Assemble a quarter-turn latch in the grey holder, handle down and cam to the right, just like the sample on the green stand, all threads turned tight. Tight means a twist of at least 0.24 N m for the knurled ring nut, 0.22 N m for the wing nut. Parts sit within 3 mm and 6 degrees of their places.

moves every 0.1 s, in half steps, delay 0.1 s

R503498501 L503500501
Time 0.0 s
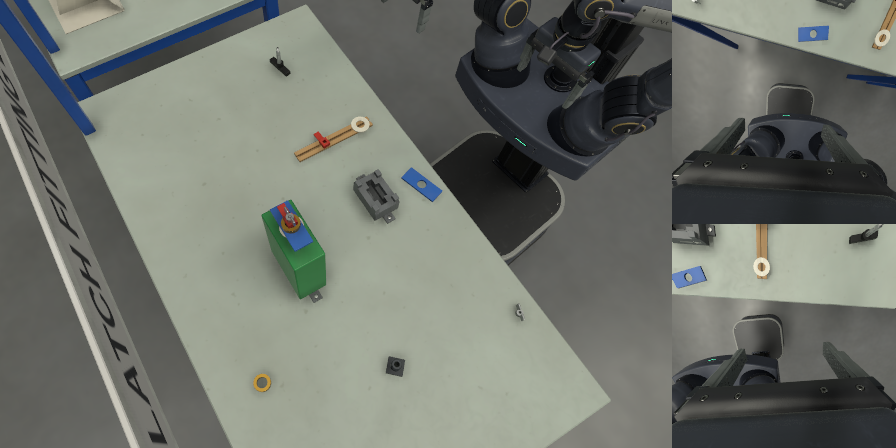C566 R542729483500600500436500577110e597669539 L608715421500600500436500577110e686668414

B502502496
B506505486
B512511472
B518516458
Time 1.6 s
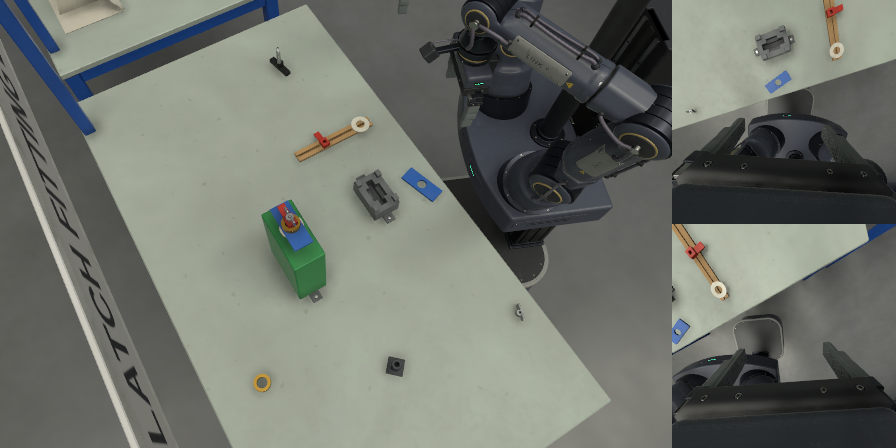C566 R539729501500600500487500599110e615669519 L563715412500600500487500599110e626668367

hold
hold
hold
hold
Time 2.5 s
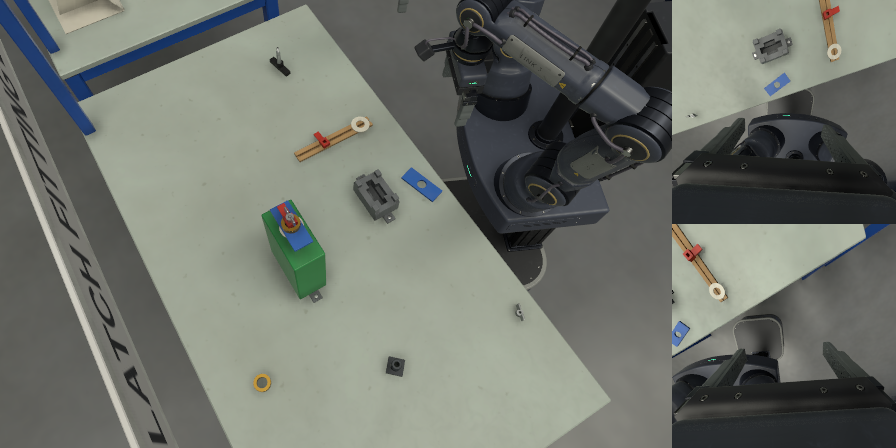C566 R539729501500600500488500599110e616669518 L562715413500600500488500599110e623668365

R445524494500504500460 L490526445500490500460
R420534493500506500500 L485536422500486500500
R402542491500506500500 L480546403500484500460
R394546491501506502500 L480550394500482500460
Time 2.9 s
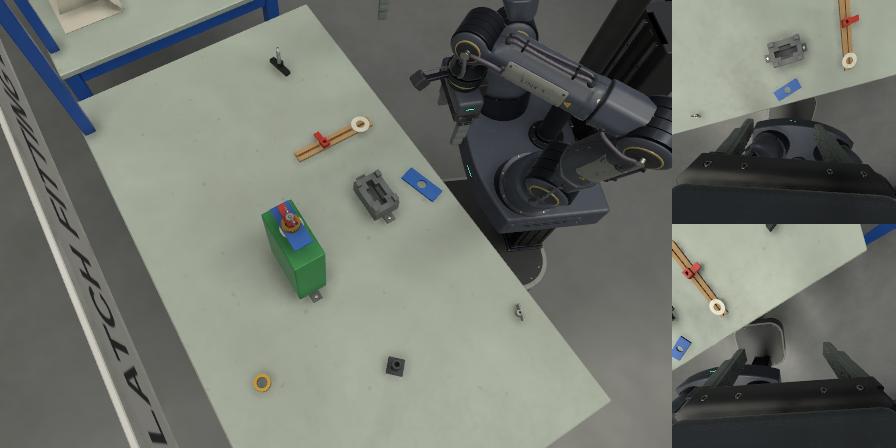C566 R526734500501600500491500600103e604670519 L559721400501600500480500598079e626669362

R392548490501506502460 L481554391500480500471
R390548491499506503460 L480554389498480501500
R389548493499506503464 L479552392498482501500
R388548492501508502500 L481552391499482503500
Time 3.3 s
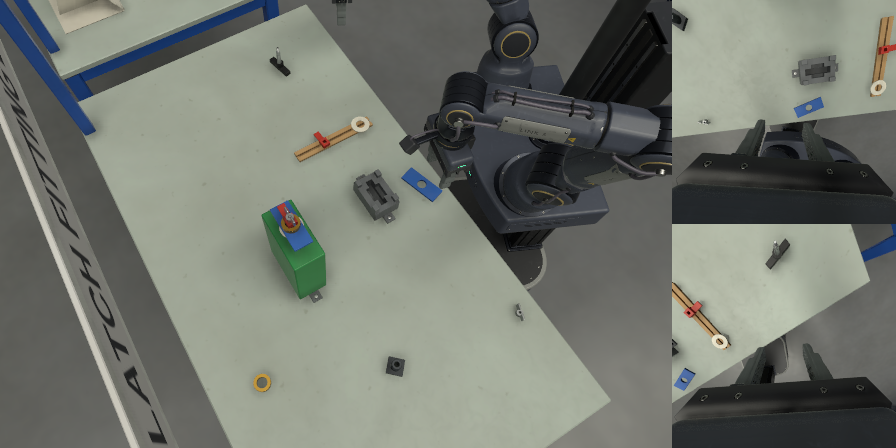C566 R503745498501600500495501600046e581676519 L554733377501600500467500594046e630670360

R388548492501508502500 L481552391501482502500
R390548491501506502500 L480552389500480500500
R394548493500506504500 L478552390498480501500
R399546491499506503500 L477554388498480501500
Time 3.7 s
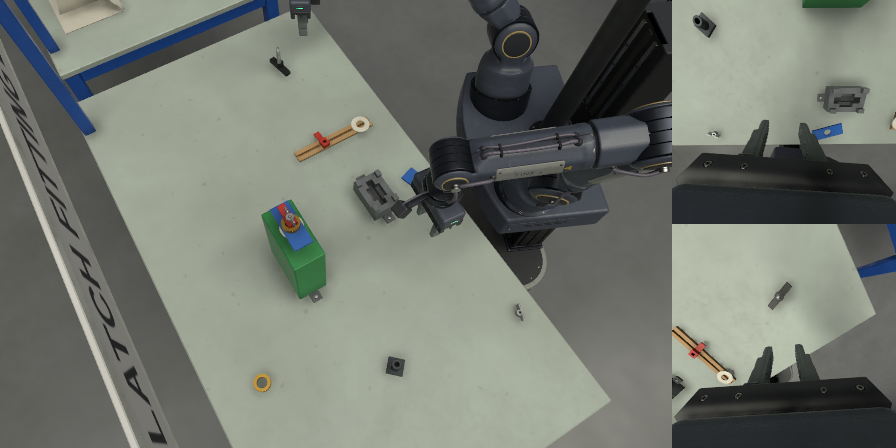C566 R480755497501600500500500600031e558689514 L549744354501600501455499589043e627669362

R421546495501506502500 L480554389498482501500
R445546497 L478554390498482501500
R472536498 L478552390498480501500
R489524501 L478552390498480501500
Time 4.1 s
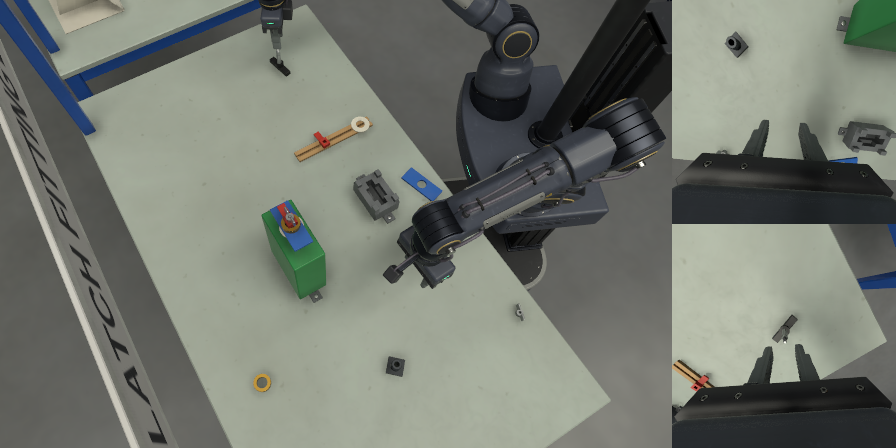C566 R465765496501600500504500600031e543704507 L545756331501600500443500582043e614670362

R501510502 L479552392498482501500
R503504501 L479552392499482503500
L479552396501482502500
L479552401500482500500
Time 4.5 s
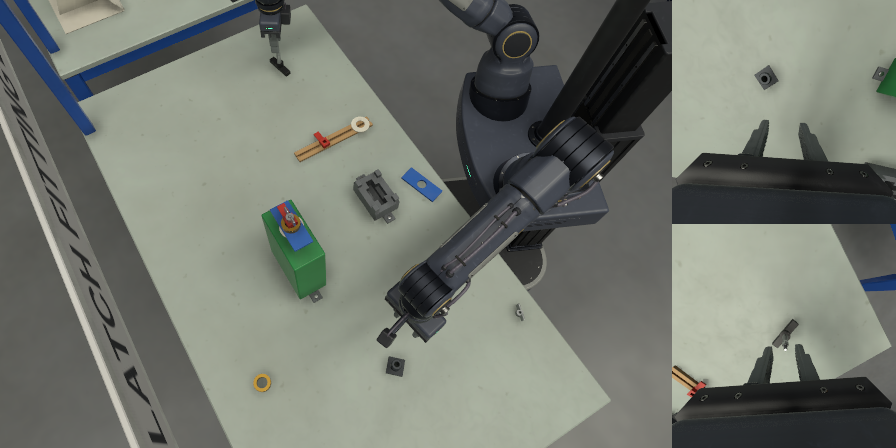C566 R464767496500600500504500600031e542706506 L540767308500600500432500574043e597676357

L482550424498486501500
L486546451499490503500
L493536477
L497528490
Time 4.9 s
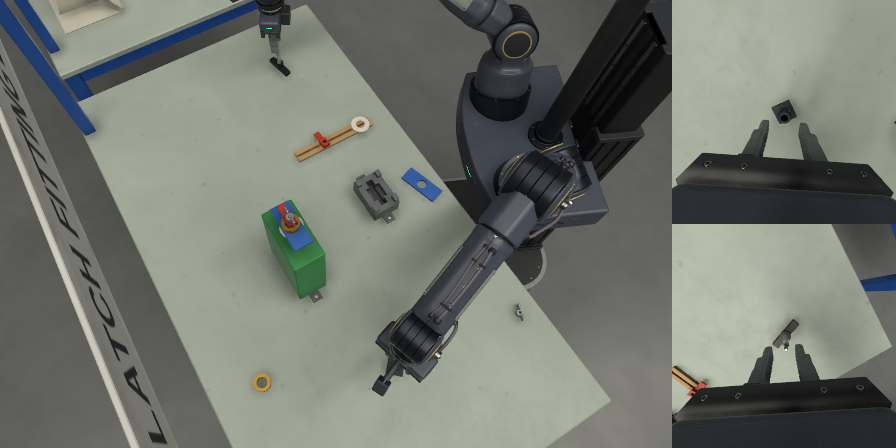C566 R464767495500600500504500600031e542706506 L537777294500600501426500567043e585687349

L498512501498500501500
hold
L501498502
hold
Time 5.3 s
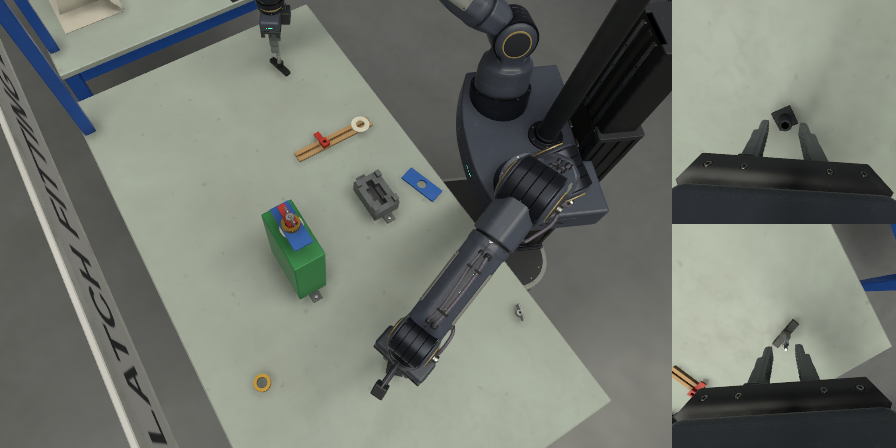C566 R464767495500600500504500600031e542706506 L536780293500600500426500567043e583689348

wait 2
R504498503 L502496504
hold
R504498503
hold
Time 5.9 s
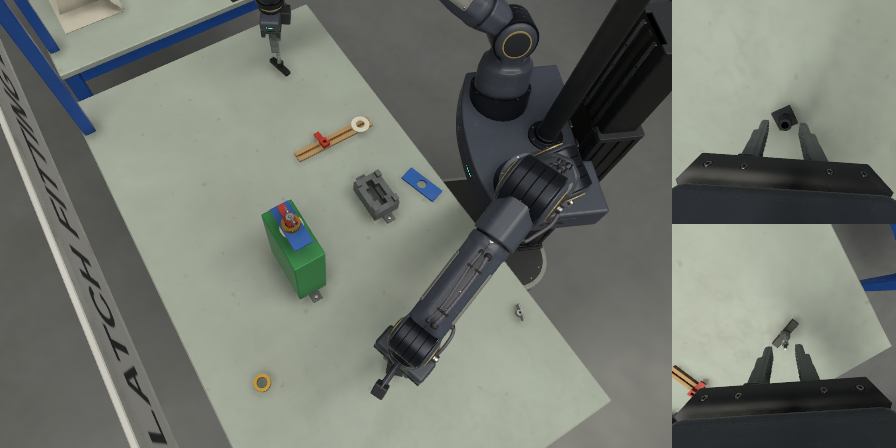C566 R464767496500600500504500600031e542706507 L536780293500600500426500567043e583689348

hold
R504508503
R504520503
R504530503498502501500
R504536503
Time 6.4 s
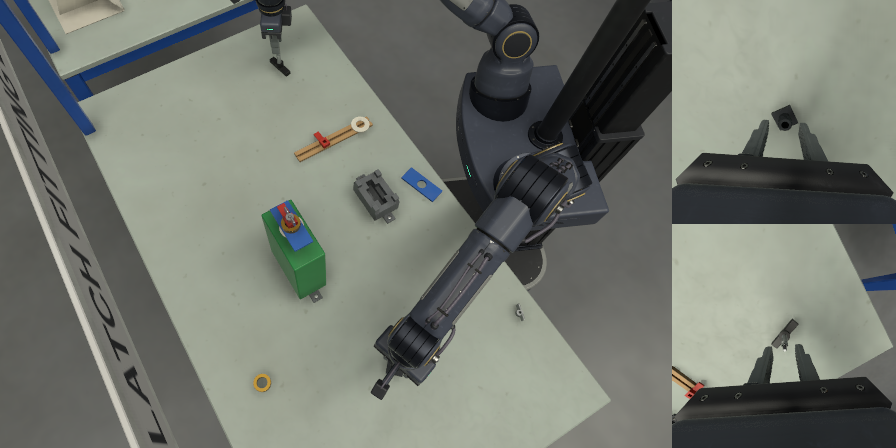C566 R464769496500600500504500600031e542706507 L536780293500600500426500567043e583689348

R504536504
R504532503
R503524501
R503514501
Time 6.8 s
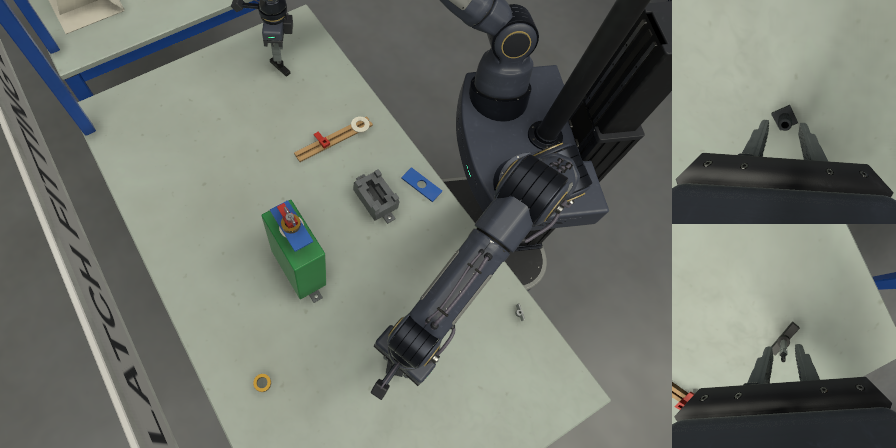C566 R465777496500600500504500600031e542707509 L536780293500600500426500567043e583689348

R504506503
hold
R503498501
R502498499500500500469
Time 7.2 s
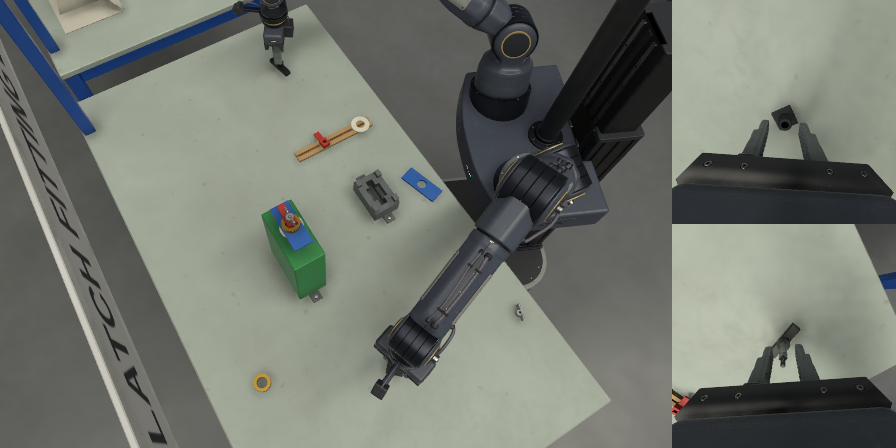C566 R465779496500600500504500600031e542707509 L536780293500600500426500567043e583689348

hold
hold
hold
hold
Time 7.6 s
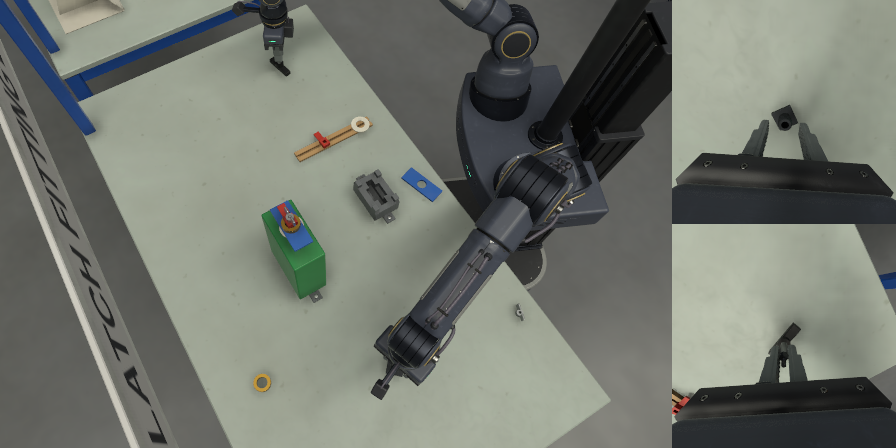C566 R465779496500600500504500600011e542707509 L536780293500600500426500567043e583689348

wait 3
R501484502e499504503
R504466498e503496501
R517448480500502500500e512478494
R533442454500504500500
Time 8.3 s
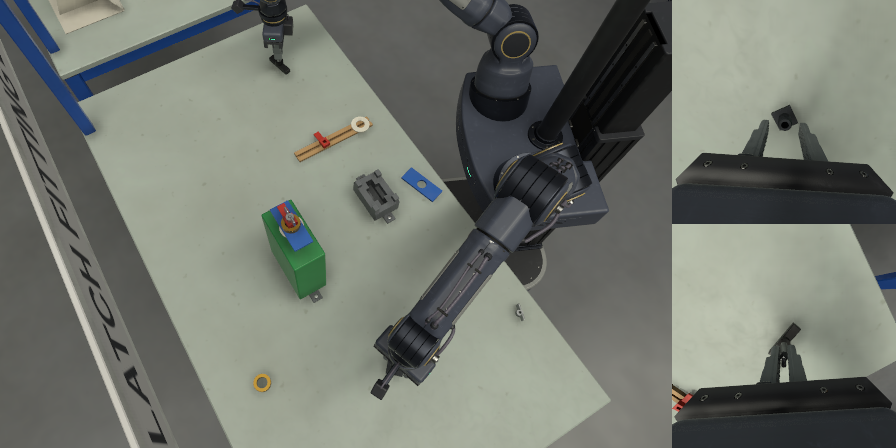C566 R465776496500600500504500600011e542707509 L536780293500600500426500567043e583688348

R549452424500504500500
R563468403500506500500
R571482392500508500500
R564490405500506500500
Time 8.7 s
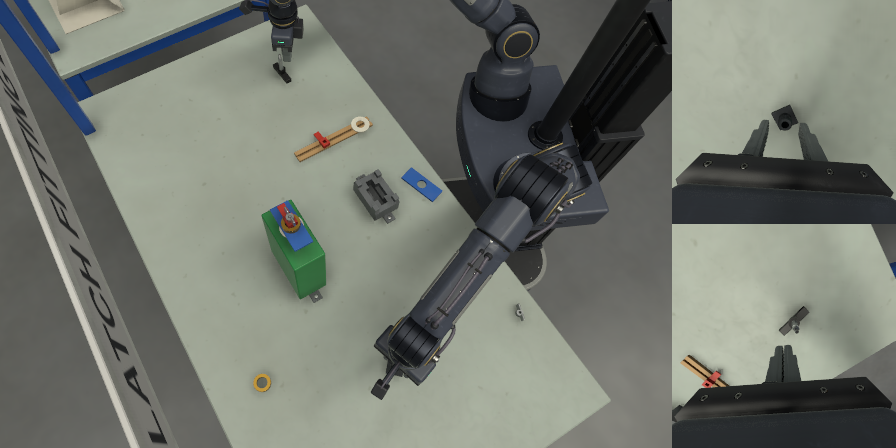C566 R474767482500600500508500600000e548697506 L537780293500600500426500567043e583689348

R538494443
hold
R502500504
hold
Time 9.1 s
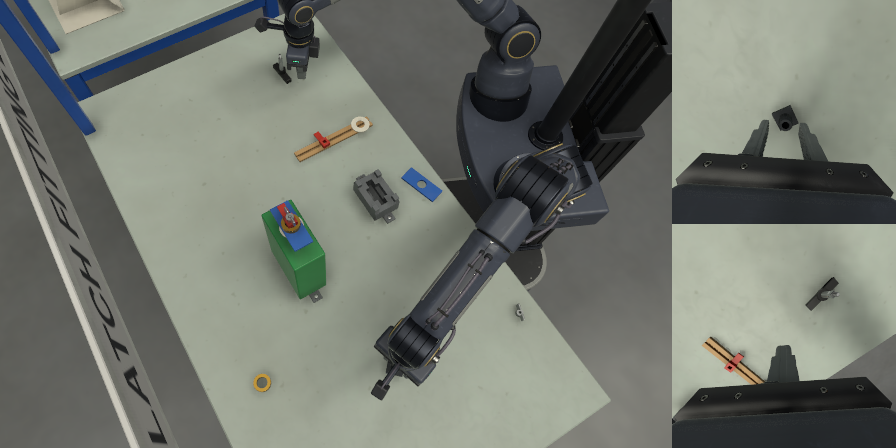C566 R482765469499600500510500599000e552692502 L537780293500600500426500567043e583689348

hold
R503498501500500500531
hold
hold
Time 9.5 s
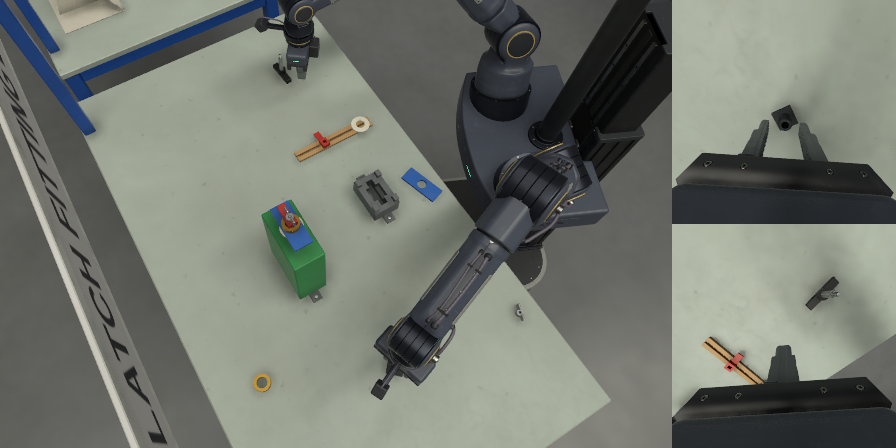C566 R482765469500600500510500599000e552692502 L536780293500600500426500567043e583689348

hold
hold
hold
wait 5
R495498512
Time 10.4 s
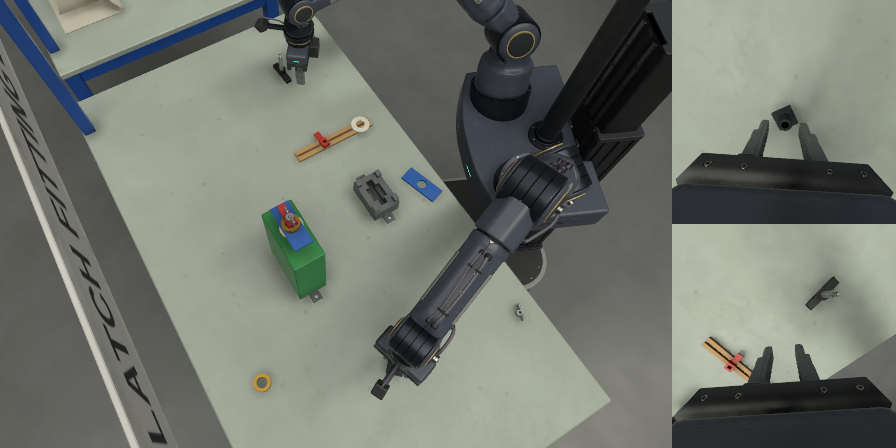C566 R482765469500600500510500599031e552692502 L536780293500600500426500567043e583689348

R486496525500498500500
R469492545500494500500
R456488563500492500500
R448488574500490500500
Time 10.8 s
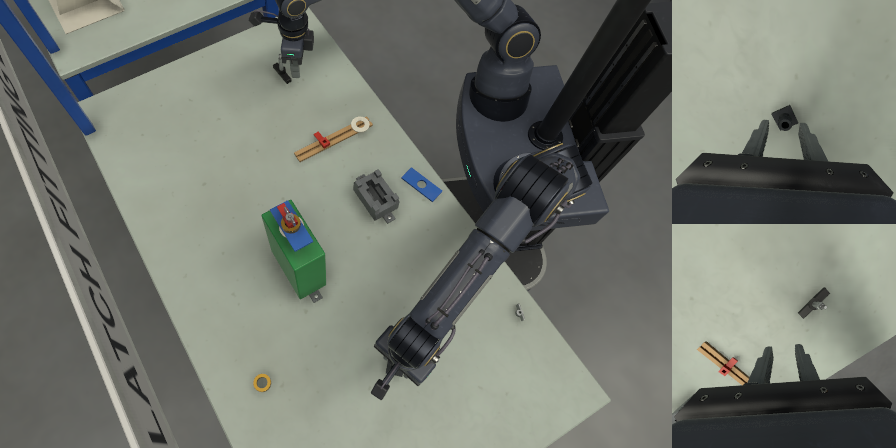C566 R477764475500600500508500600031e550693503 L537780293500600500426500567043e583689348

R448490574500490500500
R456504560500492500500
R469518545500494500500
R485522523
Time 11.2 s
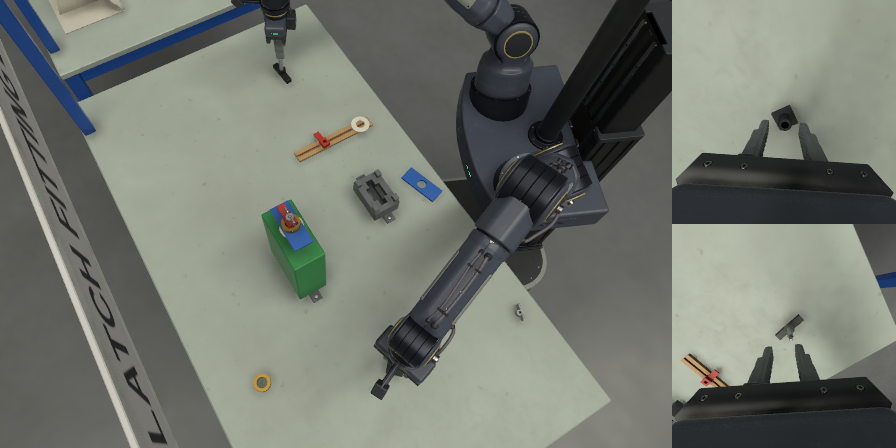C566 R467764488501600500501500600031e545701505 L536780293500600500426500567043e583689348

R496518511
R502510504
hold
hold
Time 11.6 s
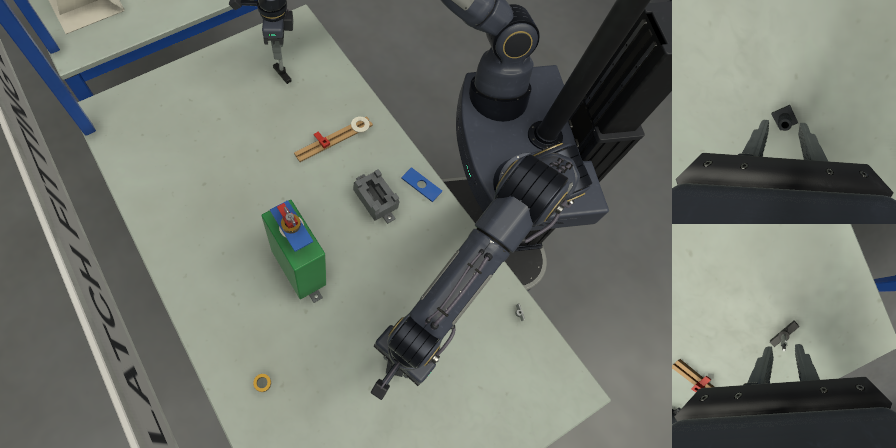C566 R466768490500600500500500600031e543704505 L537780293500600500426500567043e583689348

hold
R503508501
R504520500
R505534502
R504538503499500503500
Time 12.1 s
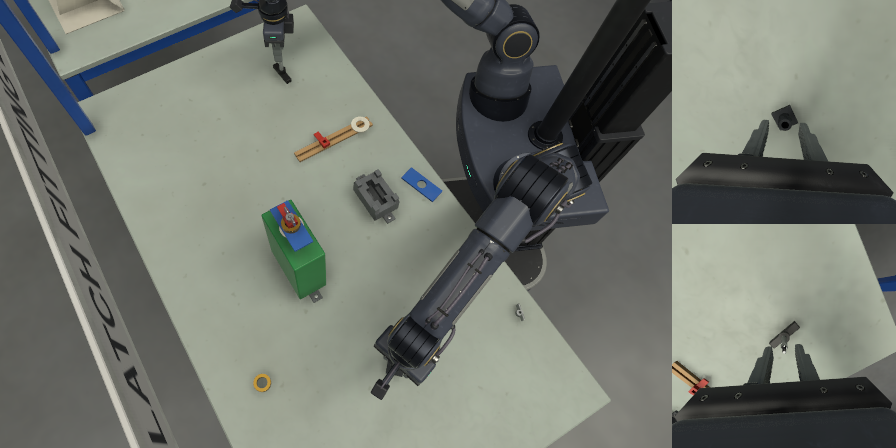C566 R466770490500600500500500600031e543704506 L536780293500600500426500567043e583689348

R504538503
R504534503
R504526503
R503516501
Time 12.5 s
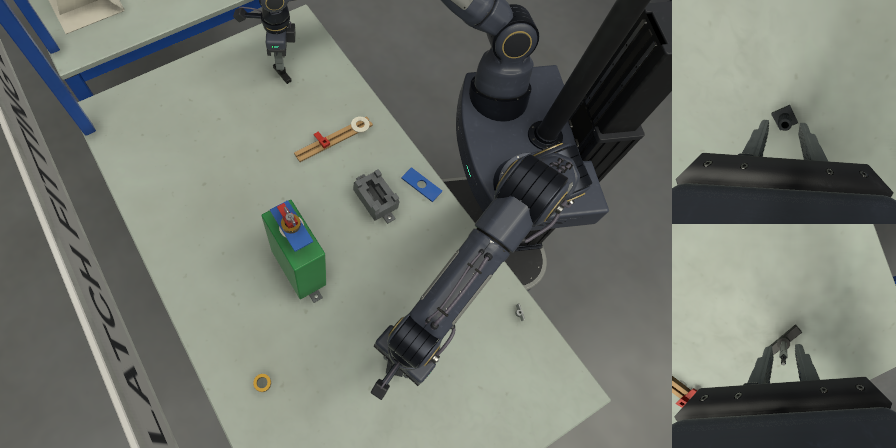C566 R466778491499600500500500600031e543705507 L536780293500600500426500567043e583689348

hold
hold
hold
R503498501500500500469
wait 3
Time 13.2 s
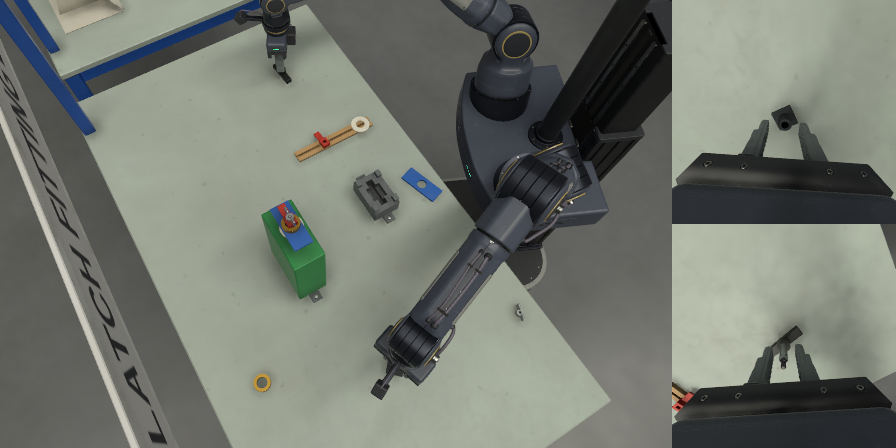C566 R467780491499600500500500600031e542706507 L536780293500600500426500567043e583689348

hold
hold
hold
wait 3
R503486501 L501488502
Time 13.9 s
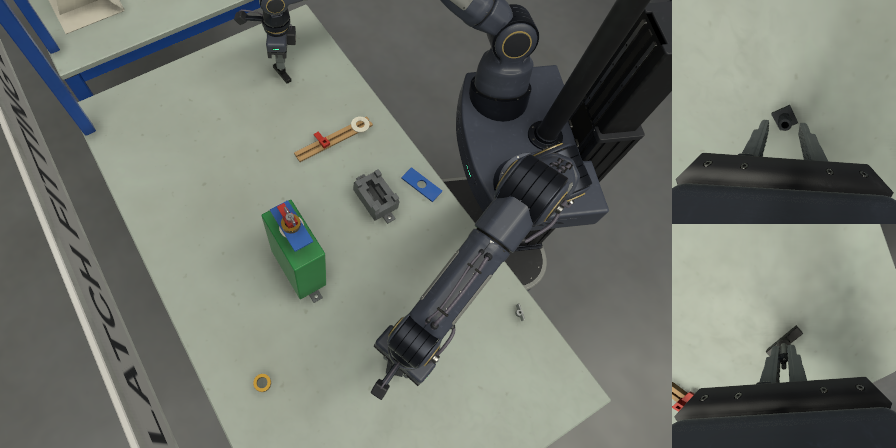C566 R467780491499600500500500600010e542706507 L536780293500600500426500567043e583689348

R504470498 L501482502
R515450481 L503492501
R529442461 L503510501
R548450431500502500500 L503514501
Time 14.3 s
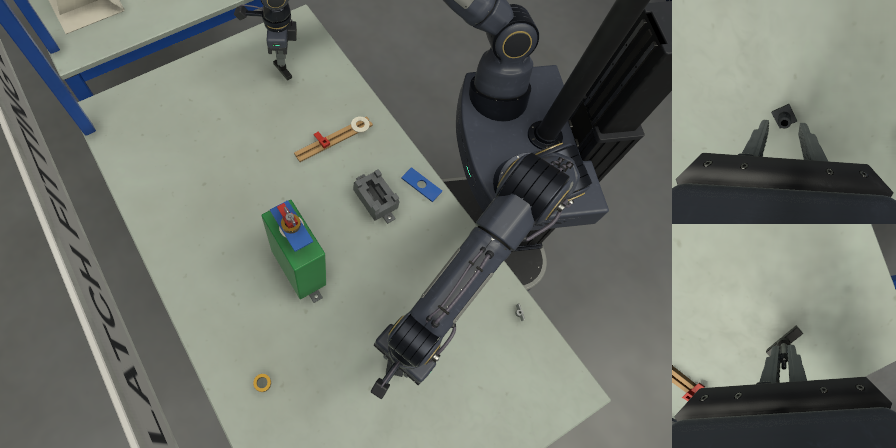C566 R468773488499600500500500600010e544703507 L536778293500600500426500567043e584688348

R560468411e527460482
R569478398500504500500
R569486398
R570490395499502498500
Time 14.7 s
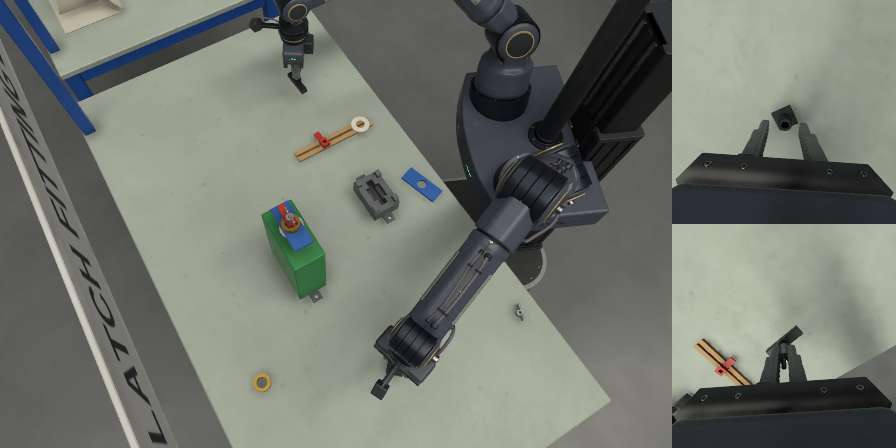C566 R482766466499600500503500600010e551692501 L536780293500600500426500567043e583689348

R568490396499502498500
R570490395499504498500
R572490394
R568490400500502500500
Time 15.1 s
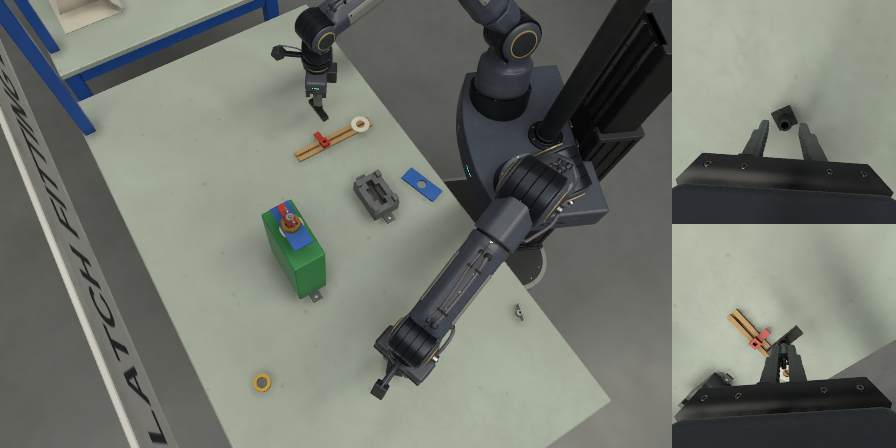C566 R494765447500600500505500600010e554688495 L536780293500600500426500567043e583689348

R571488397500502500500
R569490398500504500500e507496452
R569490398
R568490399497502499500
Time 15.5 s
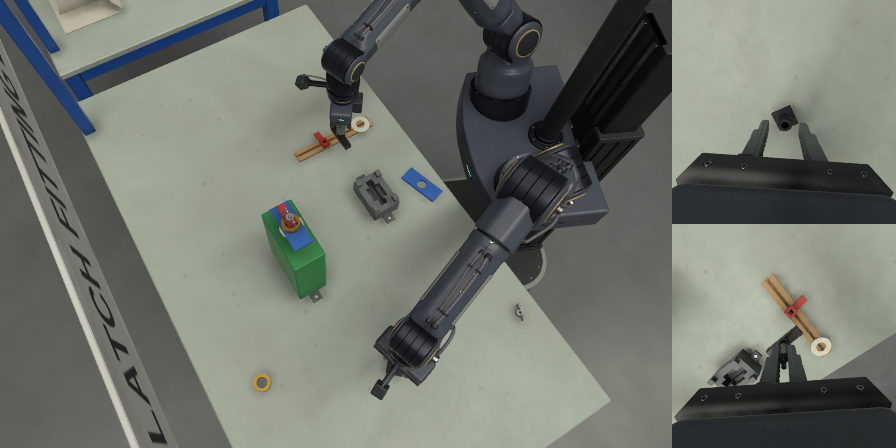C566 R508763425500600501507499600010e557686485 L536780293500600500426500567043e583689348

R571490397497502499500
R568496400500504500500
R564504409
R551518427
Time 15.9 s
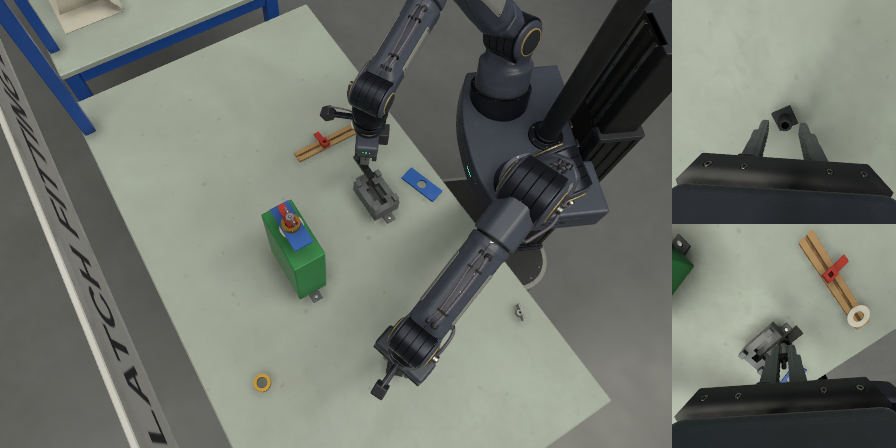C566 R522762404500600501509499600010e559686472 L536780293500600500426500567043e583689348

R536532451
R516532478497502499500
R507526492
R503512501
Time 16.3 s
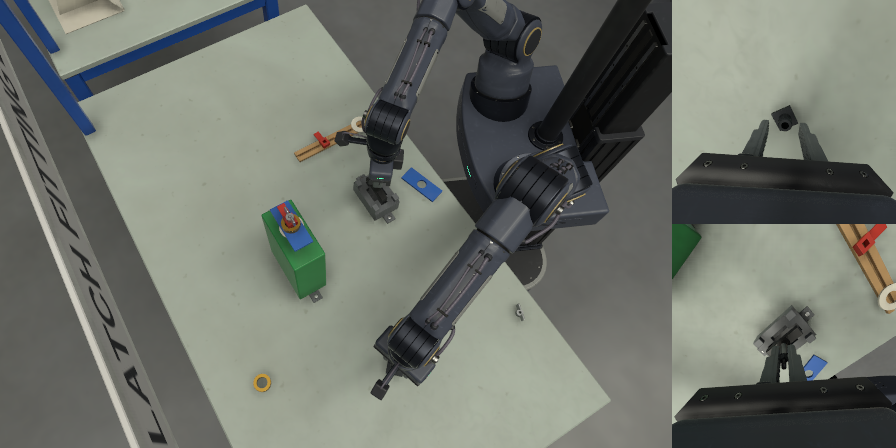C566 R528769395500600500510500600010e560689463 L536780293500600500426500567043e583689348

hold
hold
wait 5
R502500504500498500500
R503502505
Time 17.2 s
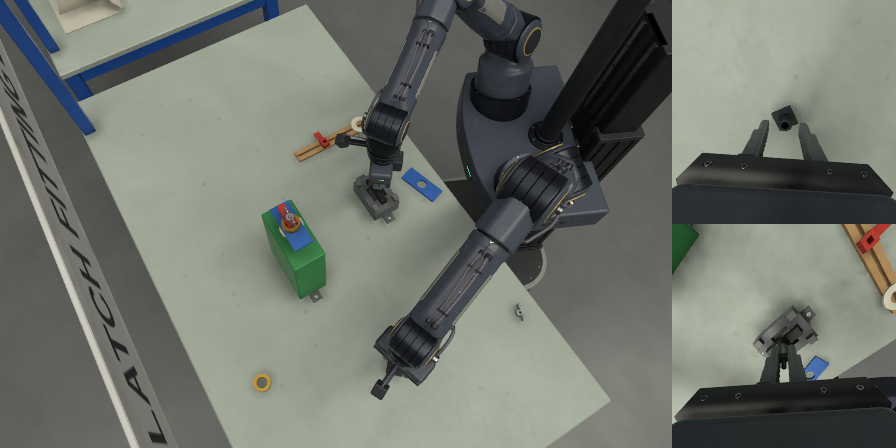C566 R528770395500600500510500600010e560689463 L536780293500600500426500567043e583689348

R504504504500498500500
R504506504
R502510504
R501512502
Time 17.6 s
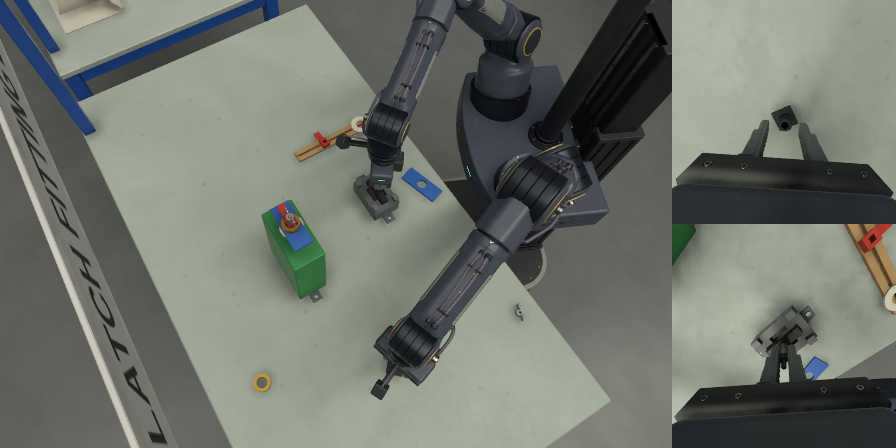C566 R529771395500600500508500600010e560689463 L536780293500600500426500567043e583689348

R501510502
R502510504
R502510504
R502510504
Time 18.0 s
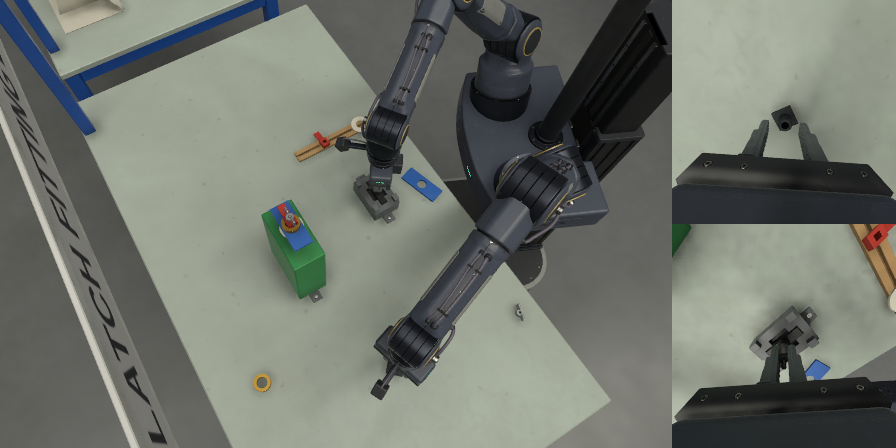C566 R528774395500600500509500600010e559690463 L536780293500600500426500567043e583689348

R503510501
R503510501
R501510502
R502510504
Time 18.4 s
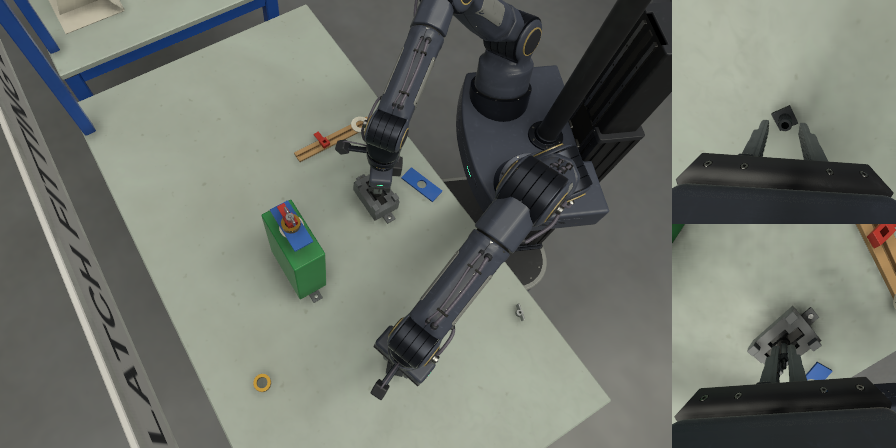C566 R529776395500600500508500600010e559690462 L536780293500600500426500567043e583689348

R502508504
R501504502
hold
hold
R503500501498500501510 L502508504
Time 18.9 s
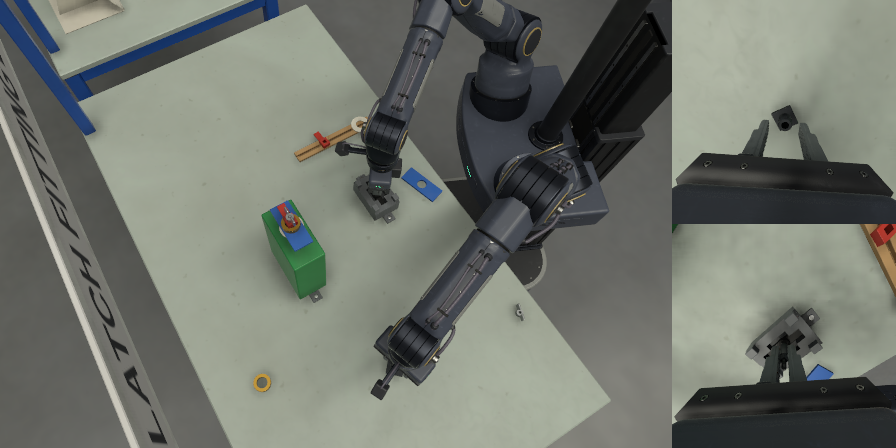C566 R528778395500600500509500600010e558691462 L536780293500600500426500567043e583689348

L502518504
L503526505
R501500502500498500500 L503528505
L502522504
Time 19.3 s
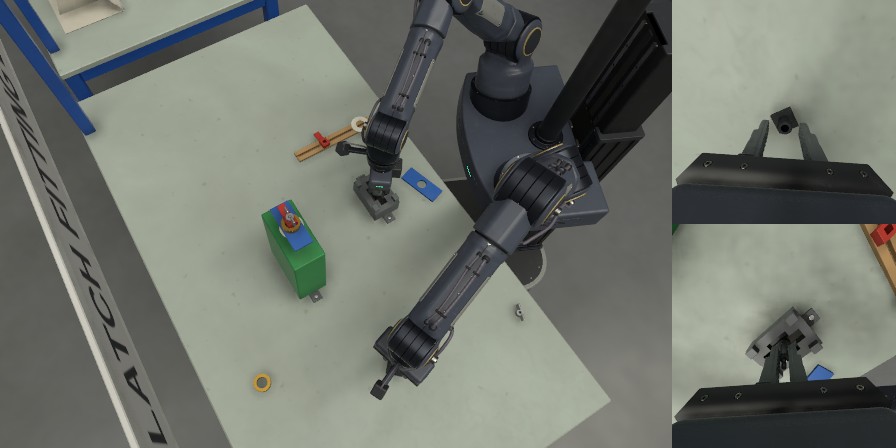C566 R528778395500600500509500600019e558691462 L536783294500600500426500567043e582690347

R502498504500500500500 L502512504
hold
hold
hold
